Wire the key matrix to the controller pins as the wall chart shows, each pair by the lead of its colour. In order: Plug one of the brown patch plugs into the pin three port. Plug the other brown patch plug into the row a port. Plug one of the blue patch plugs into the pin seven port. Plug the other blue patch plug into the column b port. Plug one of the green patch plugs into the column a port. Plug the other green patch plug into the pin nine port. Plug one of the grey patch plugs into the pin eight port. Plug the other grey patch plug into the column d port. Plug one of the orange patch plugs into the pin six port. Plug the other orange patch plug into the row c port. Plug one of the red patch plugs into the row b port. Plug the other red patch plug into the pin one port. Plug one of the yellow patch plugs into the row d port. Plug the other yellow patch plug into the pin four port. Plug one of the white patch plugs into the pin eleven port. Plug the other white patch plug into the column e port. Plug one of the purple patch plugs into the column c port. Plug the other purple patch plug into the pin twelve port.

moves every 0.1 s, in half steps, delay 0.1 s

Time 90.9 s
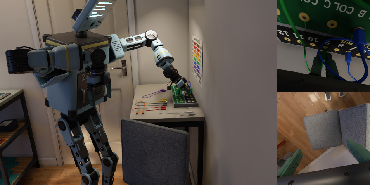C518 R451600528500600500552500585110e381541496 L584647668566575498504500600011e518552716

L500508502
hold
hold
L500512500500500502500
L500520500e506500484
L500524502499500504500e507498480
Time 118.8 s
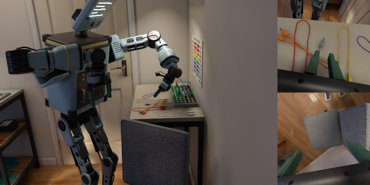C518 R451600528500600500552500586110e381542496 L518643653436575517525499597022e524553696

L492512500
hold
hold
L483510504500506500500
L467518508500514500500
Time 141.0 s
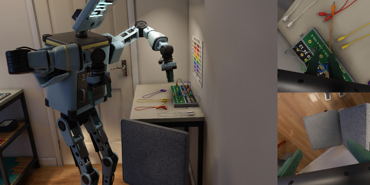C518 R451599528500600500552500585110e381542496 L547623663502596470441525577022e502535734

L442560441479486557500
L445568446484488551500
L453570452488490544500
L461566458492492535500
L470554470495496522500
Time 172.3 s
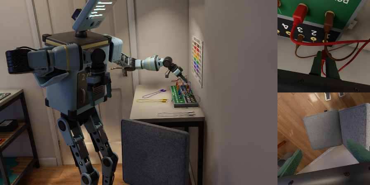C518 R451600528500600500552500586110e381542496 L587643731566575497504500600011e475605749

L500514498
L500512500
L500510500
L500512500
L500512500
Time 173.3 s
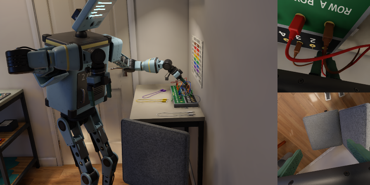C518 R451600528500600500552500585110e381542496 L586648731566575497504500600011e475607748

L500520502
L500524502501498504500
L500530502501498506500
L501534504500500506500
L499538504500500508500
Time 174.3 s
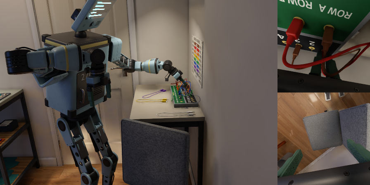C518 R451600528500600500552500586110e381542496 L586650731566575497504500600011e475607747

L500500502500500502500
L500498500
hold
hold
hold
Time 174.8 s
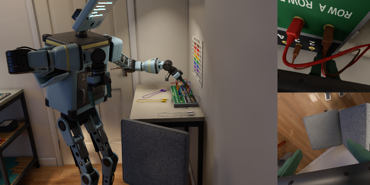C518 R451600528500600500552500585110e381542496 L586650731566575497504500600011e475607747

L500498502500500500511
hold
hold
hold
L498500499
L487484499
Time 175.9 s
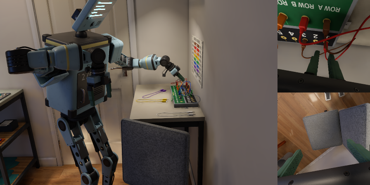C518 R451600528500600500552500586110e381542496 L580638729566575497516490598022e471602752

L470464456551560499500
L469472452551560497500
L464480449549560498500
L462484448549560498500
L460490446551560497500
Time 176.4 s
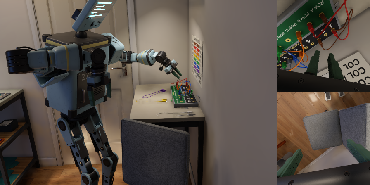C518 R451600528500600500552500585110e381542496 L572629717565576496562450561022e470591758

L455496445551560497500
L451500446548558496500
L449502447548558496500
L446508448549560498500e511468503
L444512448549560498500
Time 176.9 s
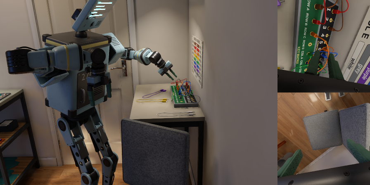C518 R451600528500600500552500586110e381542496 L559627702565576496575435490022e470584760

L444516448548558496500
L442518449548558496500
L438524452548558496500
L439528454547558496500e533480485
L441534455547558496500e544478479
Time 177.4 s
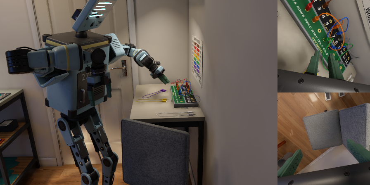C518 R451600528500600500552500585110e381542496 L543632688565576495548454425022e476576759

L448538457548558496500e562466470
L458542465544554495500e579450455
L468546473538546496500e588442441
L482540480527534499500e578446435
L498532490516520500500
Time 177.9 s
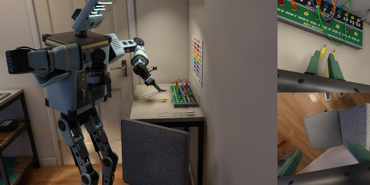C518 R452600528500600500552500586110e381542496 L530642677564576494500492400022e495565749

L501518496508508500500
L500508498
hold
hold
L516508500500504500500
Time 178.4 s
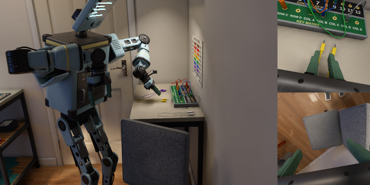C518 R451600528500600500552500586110e381542496 L530647675564577494491500400022e503560741

L531518500500508500500
L533526500500510500500
L531532498500508500500
L522534498498506500500e522496472
L512532499e525492469
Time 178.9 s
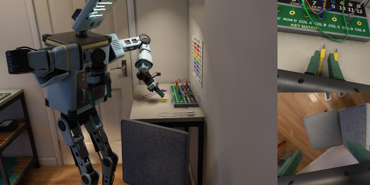C518 R451600528500600500552500585110e381542496 L537652675564577490484500401022e505560739

L504524499500502500500
L500518500
L500508500
L500508502500500500478e509496485
hold
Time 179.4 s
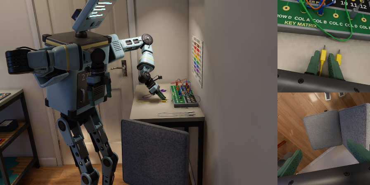C518 R451600528500600500552500586110e381542496 L538657675564576489483500402022e509559734

hold
hold
hold
hold
L501488504
L501466506500498502500
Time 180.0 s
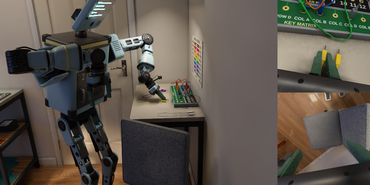C518 R451600528500600500552500586110e381542496 L538657675564576488482500402011e510558733

L502450508496492501500
L498446515492488500500e439516569
L498448515488486501500e410562593
L499462511484480502500e401600583
L500472508480476503500e421594553
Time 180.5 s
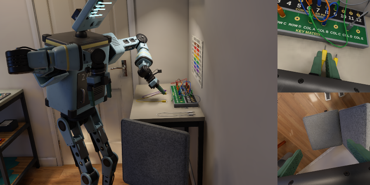C518 R451600528500600500552500586110e381541496 L538645678564576489490494401011e495562748

L502476510478474502500
L505474511478472502500
L505472513472464503500
L509468518459450502500
L514468521452442504500
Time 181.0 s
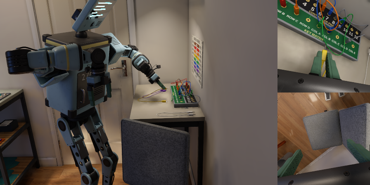C518 R451600528500600500552500585110e381542496 L539638680565576490518472406011e478581757

L518470520452442504500
L519474520451442502500
L521478519449442503500
L522482521449442503500
L524484521449444503500
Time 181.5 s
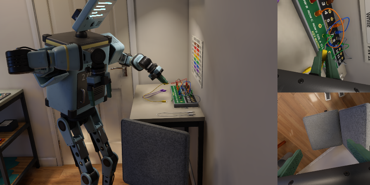C518 R451600528500600500552500585110e381542496 L543630686568573492561437451011e466598756

L528486520449444503500
L528490520447444503500
L529494517447444501500
L529496517447444501500
L532500519447444501500
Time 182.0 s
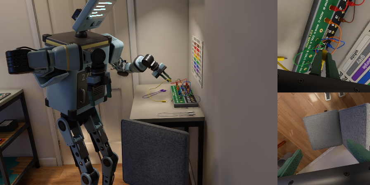C518 R451600528500600500552500586110e381542496 L550627691571570493570432523011e462615747

L534504518447444501500
L533508514447446501500
L533510514446446499500
L533516514446446499500
L532522513446448499500
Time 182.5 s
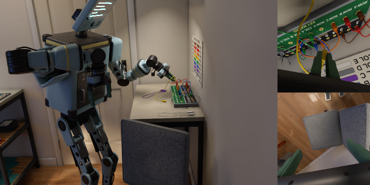C518 R451600528500600500552500586110e381542496 L559628696573568496541462583011e461631730

L527532510452454500500
L520546507461464500500
L512552505475478498500
L503550503491490498500
L500536500
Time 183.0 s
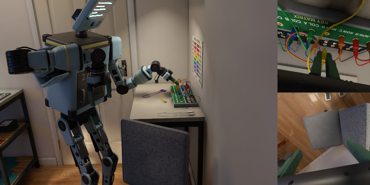C518 R452600528500600500552500586110e381542496 L566639698575566497505500600011e459640713

hold
L500502500
hold
hold
L498502499
L498506499
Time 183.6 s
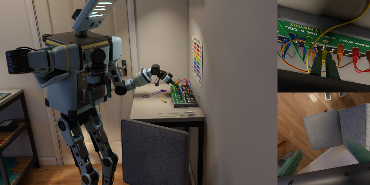C518 R451600528500600500552500586110e381542496 L566643698575566498503500600011e457641711

L500510498
L500510498
L500510500
L500512500
L500512500
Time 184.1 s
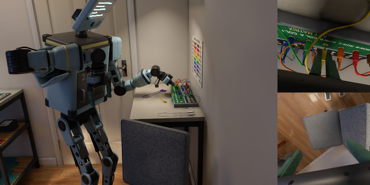C518 R451600528500600500552500585110e381542496 L566646698576566498504500600011e455642711

L500512500
L500510502
hold
L500508502
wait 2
L500514502
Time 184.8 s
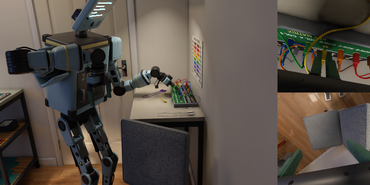C518 R451600528500600500552500585110e381542496 L566647698576565497504500600011e454642711

L500520502499500504500
L500526502500500506500
L500530502
L501536504502500508500
L501542504501500510500
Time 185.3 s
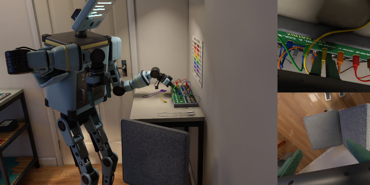C518 R451600528500600500552500586110e381542496 L566648698576565497504500600011e454642711

L501538504501500510500
hold
L501532504
L500522502502498508500
L500512502501498506500
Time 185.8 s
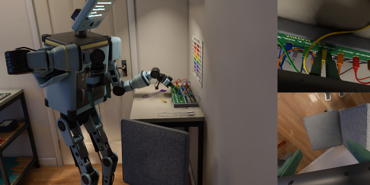C518 R451600528500600500552500585110e381542496 L566649698576565497504500600011e454642711

L500502502501500504500
L500498502500500502500
hold
hold
hold
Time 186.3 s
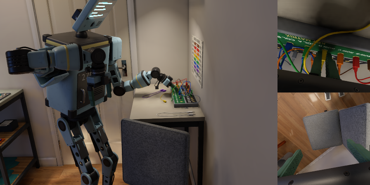C518 R452600528500600500552500585110e381542496 L566649698575566497504500600011e454642711

L500496502500500500511
hold
hold
L489494499
L477478500
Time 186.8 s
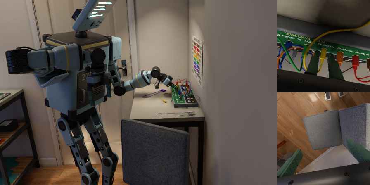C518 R451600528500600500552500585110e381542496 L566648698575566497504500600022e454642711

L467458498492494502500
L455446495477488506500
L452444491459480510500
L453448487444472516500e515512447
L458456482437468520500
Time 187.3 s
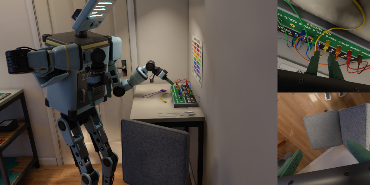C518 R451600528500600500552500585110e381542496 L555635697572568490491523597022e453643709

L462466479436466523500
L465478478437464526500
L467486477438464530500e529502453
L469492477440464534500e513498495
L471498476443464535500e499498527
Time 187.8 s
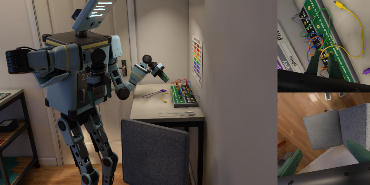C518 R451600528500600500552500586110e381542496 L545628690562572470453565559022e460645692

L472504478445462537500e487498538
L471514476446462540500e481498538
L475518473447462542500e477496539
L475524473450462546500e471496540
L477530473452464547500e468494543
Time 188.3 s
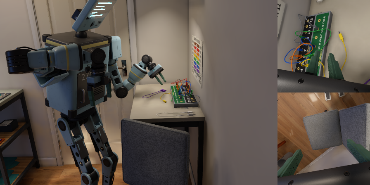C518 R451600528500600500552500586110e381542496 L537631684549573453417556501022e457644701

L480538470455464549500e466492544
L484546469459466550500e467492541
L488548470464470546500e475498517
L496546474474476535500e484506487
L502542477485486522500
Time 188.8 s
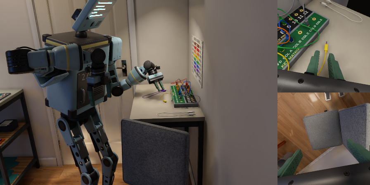C518 R451600528500600500552500585110e381542496 L533642676534570438409509460022e448642711

L504528483492494510500
L502512493
hold
hold
L507506486500502500500
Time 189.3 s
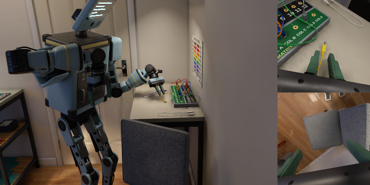C518 R451600528500600500552500586110e381542496 L533647673532569435410500455022e447644707

L511516470500506500500
L514526466500508500500
L513532470502506500500
L509532479500504500500
L505530486
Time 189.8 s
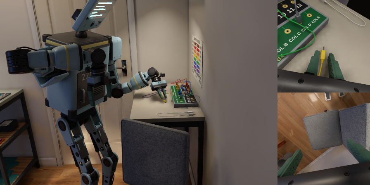C518 R452600528500600500552500585110e381542496 L536653665529569434408500460022e450644704

L502522493
L500516498
L500510500
L500504502
L500506502
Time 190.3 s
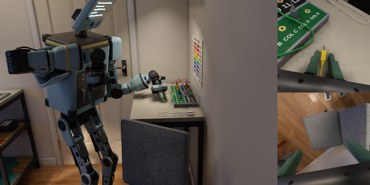C518 R451600528500600500552500586110e381542496 L537657664529569433408500461022e449645703

hold
hold
L500506500502500501478
hold
hold
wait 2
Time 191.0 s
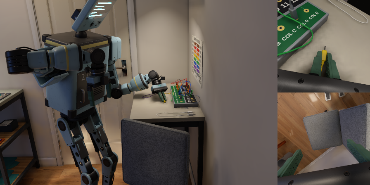C518 R451600528500600500552500586110e381542496 L536657664528569433408499461011e449645703

hold
hold
L505484503501500498500
L506460507504502493500
L505434513514512480500
L505422521525522467500
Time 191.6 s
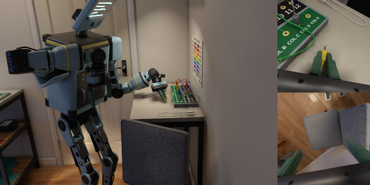C518 R452600528500600500552500586110e381542496 L537651665530570435407504463011e450644704

L514418531532530457500
L524420539538536453500
L532428546542538452500
L539438550544538454500
L548450552546538455500
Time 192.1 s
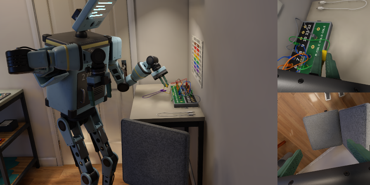C518 R452600528500600500552500586110e381542496 L543630676542575450413550502011e461637720

L554458552549540457500
L559468553552540460500
L563476554553540464500
L567488553556540467500
L570498550558540469500
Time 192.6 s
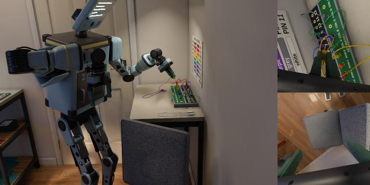C518 R451600528500600500552500585110e381542496 L559621691555577468448561559011e471622736

L572508548559540471500
L574518547560538475500
L573532543559538479500
L569544538559536481500
L554560527550530485500
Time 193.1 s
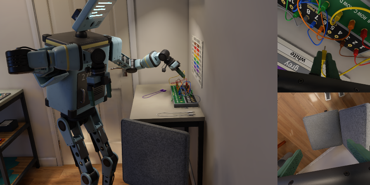C518 R451600528500600500552500585110e381542496 L579626704565575489489523597011e478607745

L535570516537522491500
L517566508519512495500
L502554501
L498532499500500500500
hold
